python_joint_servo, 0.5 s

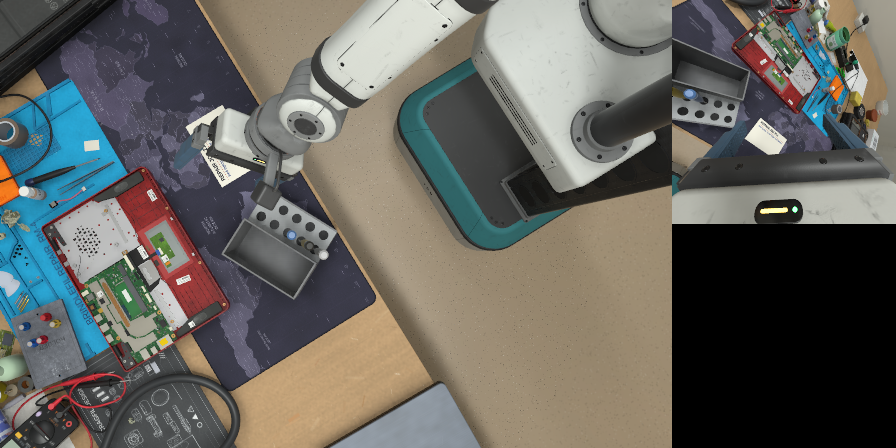R joints -83 34 109 49 -4 72, 151 642 207, 13 63 -77, 59 58 57, 110. Torso joints 519. Camera -31 573 933, 6 -4 -100, -52 -85 0
arm.servo_j([-1.448, 0.586, 1.909, 0.851, -0.067, 1.260])
arm.gripper.move(0.110)
torso.move(0.519)

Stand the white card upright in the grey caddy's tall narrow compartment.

arm.servo_j([-1.361, 0.826, 1.827, 0.397, -0.426, 1.582])
